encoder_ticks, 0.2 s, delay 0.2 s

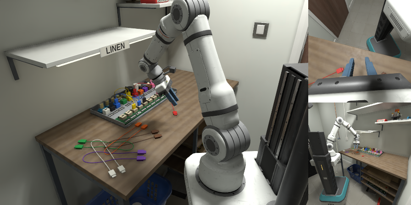R joints 60 24 111 -27 70 -28, 177 -397 149, -55 10 -83, 27 96 -6, 31. Torso joints 471. Base. Camera 268 553 651, 1 -88 -47, -100 1 -4
2734,2322,3314,1741,2849,1724,31,471,0,0,2048

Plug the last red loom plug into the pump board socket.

2848,2438,3212,1897,3030,1873,31,471,0,0,2048
